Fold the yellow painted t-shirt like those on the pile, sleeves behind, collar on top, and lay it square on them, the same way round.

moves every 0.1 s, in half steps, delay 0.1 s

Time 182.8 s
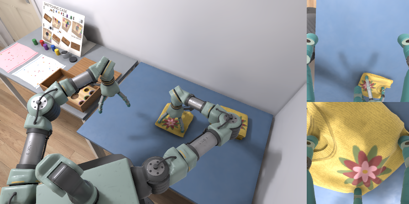C553 R532748405500600500459500409142t500418647i571541647m429541647e579676354 L450703404500600500470500596142t500582646i571459646m429459646e399650355

R511500504500482498500
R513500505500480498500i499498501m504499501
R513500507500476498500
R515500507502474498500
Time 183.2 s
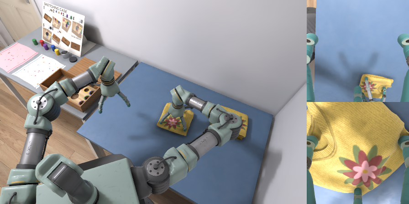C553 R534748406500600500469500405142t500418647i571541647m429541647e579676354 L450703404500600500470500596142t500582646i571459646m429459646e399650355

R517500509502472498500i499498500
R517498509500470498500m503499501
R519500510500468500500i500498500
R518500512500468500500
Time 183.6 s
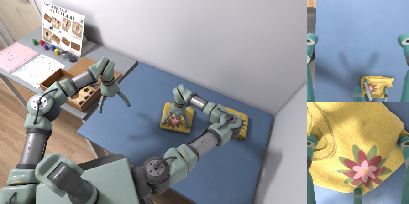C553 R537747408501600500486500401142t500418647i570541647m429541647e579676353 L450703404500600500470500596142t500582646i571459646m429459646e399650355

R520500512502466498500
R520498514502464498500
R520498514502464498500
R519498516500464500500m502499501
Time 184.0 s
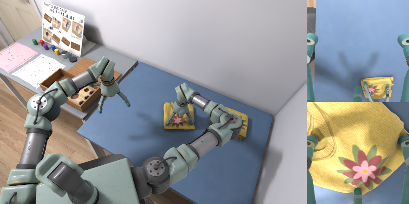C553 R540748410500600500507500400142t500418647i571540647m429541647e580675353 L450703404500600500470500596142t500582646i571459646m429459646e399650355

R519498516500462500500
R521498516502462498500i500499500
R521498516502462498500m502500501
R521498518502462498500
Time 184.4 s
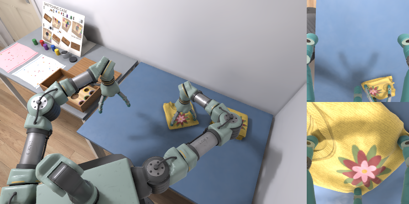C553 R544747414501600500530500404142t500418647i571540647m429541647e579675354 L450703405500600500470500596142t500582646i571459646m429459646e399650355

R521498518500460500500
R519498518500460500500
R519498518502462500500i500500501
R519498518502464498500
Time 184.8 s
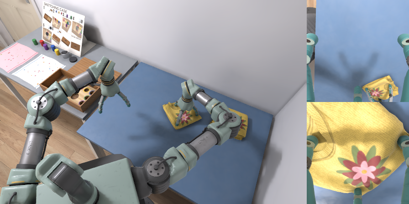C553 R548747417501600500551499414142t500418647i571540647m429541647e578675355 L450703404500600500470500596142t500582646i571459646m429459646e399650355

R519498518502464498500
R517498517500464500500
R517498519500466500500i500500499
R515498517502466500500
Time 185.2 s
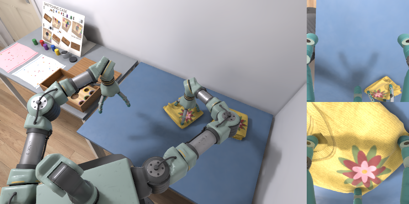C553 R551747421501600500569499428142t500418647i571541647m429541647e578675356 L450703404500600500470500596142t500582646i571459646m429459646e399650355

R515498517502468500500
R514498515502470500500
R514498515500472500500m503500500
R512498514500472500500
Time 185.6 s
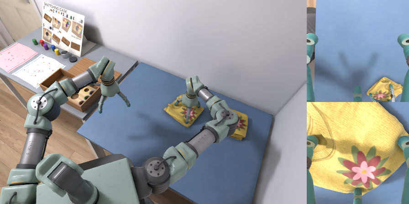C553 R554747424501600500582500442142t500418647i571541646m429541647e576675358 L450703404500600500470500596142t500582646i571459646m429459646e399650355

R510498514502474500500
R510498512502476500500
R508498510502480500500i501499501
R509498508500482500500m501499501
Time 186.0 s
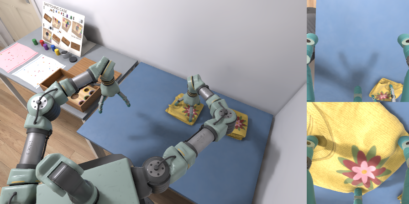C553 R556748427500600500590500456142t500418647i571541646m430541646e575675359 L450703404500600500470500596142t500582646i571459646m429459646e399650355

R505498505500486500500i500499501
hold
Rm501500501
Ri499499500
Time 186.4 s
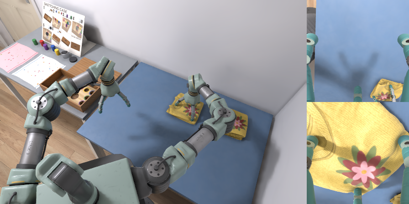C553 R557748428501600500593499462142t500418647i572541647m429540646e574675360 L450703404500600500470500596142t500582646i571459646m429459646e399650355

hold
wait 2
R498488498
R498480498i499499500
R498472498m501501500
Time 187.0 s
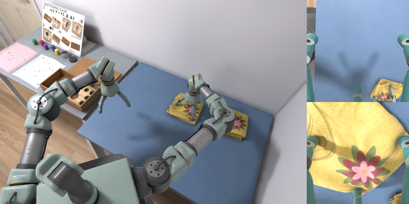C553 R557747428501600500593499463142t500418647i571541647m429541647e574675360 L450703405500600500470500596142t500582646i571459646m429459646e399650355

R498470498
R499470496i501501500m499500500
R499472496t500504500i498499500m502498500
R499474496502498500500t500507502i491495503m508495503
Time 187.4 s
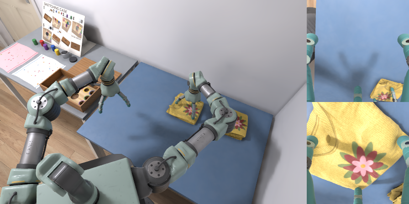C553 R557742428500600500593500463142t500418647i571541647m429541647e575674360 L450703405500600500470500596142t500582646i571459646m429459646e399650355

R501474496t500503500i497499500m502499500
R503474496t500503499i498499499m502499499
R503476494500500502500t500502501i497498501m503498501
R505476493t500513503i483490504m517490504
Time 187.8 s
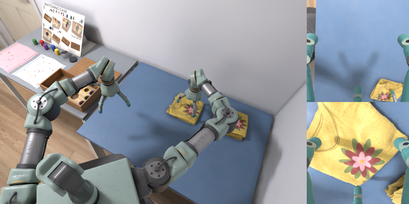C553 R558738428500600501593500463136t500424647i566538647m434538648e576672359 L450703405500600500470500596142t500582646i571459646m429459646e399650355

R507476493502500502500t500503499i497498499m502499499
R507476493i501501498m498501497
R508478491502500502500t500498498i504503497m494503497
R510480492t500502499i500500498m500500498
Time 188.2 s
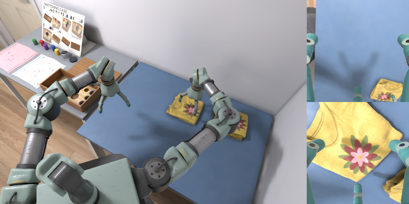C553 R559735427499600501593502463125t500428647i560535648m439535648e577671357 L450703405500600500470500596142t500582646i571459646m429459646e399650355

R512482492t500505500i498499499m503498499
R512486492t500506500i497498500
R510488492502500502500i495497500m504498500
R510490492m505497500
